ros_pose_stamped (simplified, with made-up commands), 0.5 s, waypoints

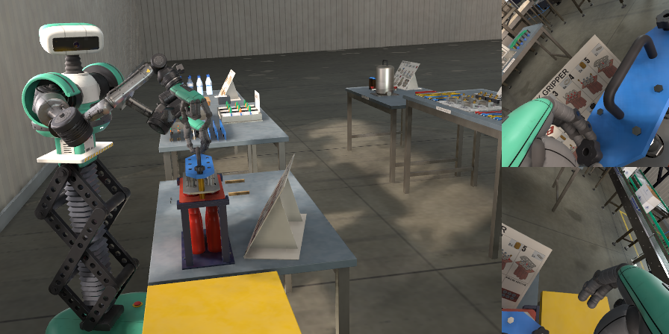R 565 -299 484, 1 -1 -100, 98 -21 1, 46, tips 15 16 124, 24 78 125, 6 77 125, -10 40 66, -21 39 59. L 496 -74 345, 1 1 -100, -98 22 -1, 24, tips 17 -26 125, 24 -64 125, 7 -65 126, -10 -43 56, -22 -41 51. Base. Camera 1010 -1846 799, -17 95 -28, 99 16 -5
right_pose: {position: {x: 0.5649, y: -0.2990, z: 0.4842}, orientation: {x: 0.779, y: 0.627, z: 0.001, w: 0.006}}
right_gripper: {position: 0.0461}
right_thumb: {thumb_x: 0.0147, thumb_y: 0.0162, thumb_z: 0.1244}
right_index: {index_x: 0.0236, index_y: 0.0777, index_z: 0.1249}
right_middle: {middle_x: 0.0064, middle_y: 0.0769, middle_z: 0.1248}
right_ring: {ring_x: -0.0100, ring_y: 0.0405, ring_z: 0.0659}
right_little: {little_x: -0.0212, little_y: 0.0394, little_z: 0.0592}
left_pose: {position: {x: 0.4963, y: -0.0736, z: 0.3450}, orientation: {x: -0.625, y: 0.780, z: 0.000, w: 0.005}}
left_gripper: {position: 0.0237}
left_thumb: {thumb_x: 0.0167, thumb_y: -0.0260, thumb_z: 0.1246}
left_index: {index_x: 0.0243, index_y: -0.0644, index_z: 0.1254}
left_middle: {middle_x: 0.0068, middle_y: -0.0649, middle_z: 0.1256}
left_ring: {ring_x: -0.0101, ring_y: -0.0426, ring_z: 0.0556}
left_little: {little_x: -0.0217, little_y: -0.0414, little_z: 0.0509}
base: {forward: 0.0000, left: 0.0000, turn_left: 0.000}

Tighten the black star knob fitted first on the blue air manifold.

right_pose: {position: {x: 0.5651, y: -0.3009, z: 0.4834}, orientation: {x: 0.779, y: 0.627, z: 0.001, w: 0.005}}
right_gripper: {position: 0.0458}
right_thumb: {thumb_x: 0.0143, thumb_y: 0.0165, thumb_z: 0.1245}
right_index: {index_x: 0.0234, index_y: 0.0783, index_z: 0.1249}
right_middle: {middle_x: 0.0060, middle_y: 0.0769, middle_z: 0.1248}
right_ring: {ring_x: -0.0100, ring_y: 0.0404, ring_z: 0.0651}
right_little: {little_x: -0.0209, little_y: 0.0394, little_z: 0.0594}
left_pose: {position: {x: 0.4943, y: -0.0747, z: 0.3435}, orientation: {x: -0.566, y: 0.824, z: 0.000, w: -0.001}}
left_gripper: {position: 0.0087}
left_thumb: {thumb_x: 0.0185, thumb_y: -0.0478, thumb_z: 0.1183}
left_index: {index_x: 0.0224, index_y: -0.0535, index_z: 0.1215}
left_middle: {middle_x: 0.0063, middle_y: -0.0549, middle_z: 0.1219}
left_ring: {ring_x: -0.0105, ring_y: -0.0421, ring_z: 0.0561}
left_little: {little_x: -0.0210, little_y: -0.0406, little_z: 0.0518}
base: {forward: 0.0001, left: -0.0001, turn_left: 0.000}
